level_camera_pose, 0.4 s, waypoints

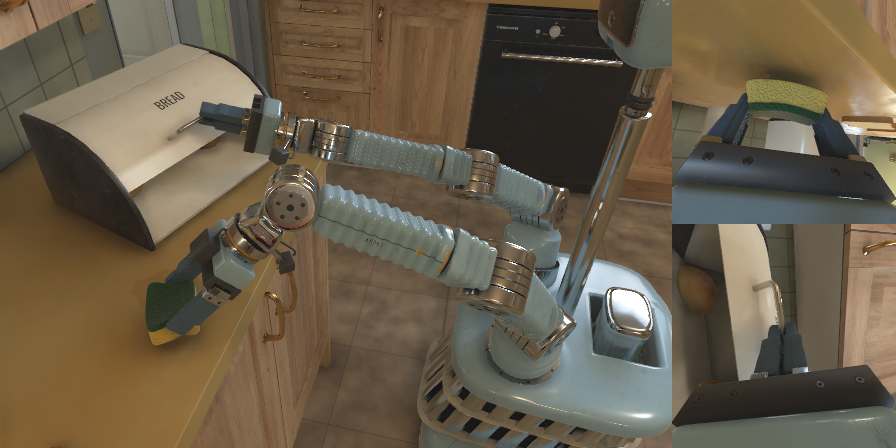R -230 438 859, -96 -28 -5, 29 -94 -18, 8. L -224 552 521, -73 65 -19, 26 0 -97, 76. Camera 1505, -1 62 78, 100 1 0
R443609465404472495529406482008 L444638380427565481526500403076

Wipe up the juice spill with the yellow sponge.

R443609465404472495528406481000 L441641371427565481526500403075
